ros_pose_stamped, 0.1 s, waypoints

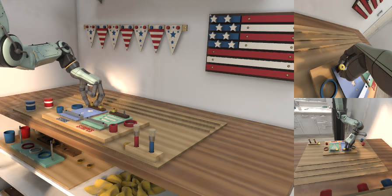R 505 327 63, 3 -1 -100, 84 -54 3, 19, tips 13 37 147, 33 73 149, 7 77 150, -13 51 68. Base. Camera 192 -825 380, 45 86 -24, 89 -45 2
pose: {position: {x: 0.5053, y: 0.3273, z: 0.0634}, orientation: {x: 0.877, y: 0.479, z: 0.009, w: 0.012}}
gripper: {position: 0.0194}
thumb: {thumb_x: 0.0132, thumb_y: 0.0366, thumb_z: 0.1474}
index: {index_x: 0.0328, index_y: 0.0727, index_z: 0.1488}
middle: {middle_x: 0.0069, middle_y: 0.0774, middle_z: 0.1497}
ring: {ring_x: -0.0133, ring_y: 0.0507, ring_z: 0.0677}
base: {forward: 0.0000, left: 0.0000, turn_left: 0.000}

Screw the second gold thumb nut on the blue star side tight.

pose: {position: {x: 0.5051, y: 0.3260, z: 0.0635}, orientation: {x: 0.874, y: 0.485, z: 0.009, w: 0.012}}
gripper: {position: 0.0323}
thumb: {thumb_x: 0.0183, thumb_y: 0.0306, thumb_z: 0.1486}
index: {index_x: 0.0312, index_y: 0.0824, index_z: 0.1499}
middle: {middle_x: 0.0080, middle_y: 0.0813, middle_z: 0.1497}
ring: {ring_x: -0.0133, ring_y: 0.0494, ring_z: 0.0747}
base: {forward: -0.0010, left: 0.0000, turn_left: 0.000}
